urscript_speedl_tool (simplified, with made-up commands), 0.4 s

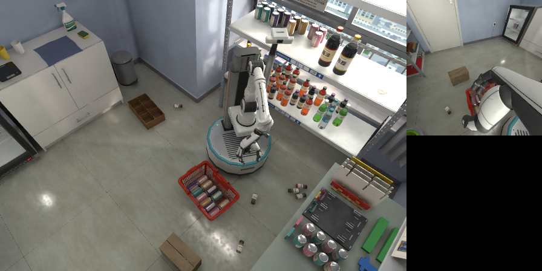R 329 1526 906, 20 84 -50, -98 20 -7, 77, tips 21 18 176, 33 115 178, 9 116 178, -14 57 94, -31 55 84. Base. Camera 2333, 0 81 59, 100 -1 0

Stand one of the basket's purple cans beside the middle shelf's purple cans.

speedl(in_tool([0.000, 0.001, 0.000, 0.00, 0.00, 0.00]), a=5)
rq_move(111)
set_thumb([0.000, 0.000, 0.000])
set_index([0.000, 0.000, 0.000])
set_middle([0.000, 0.000, 0.000])
set_ring([0.000, 0.000, 0.000])
set_little([0.000, 0.000, 0.000])
set_base([0.143, 0.048, -0.372])
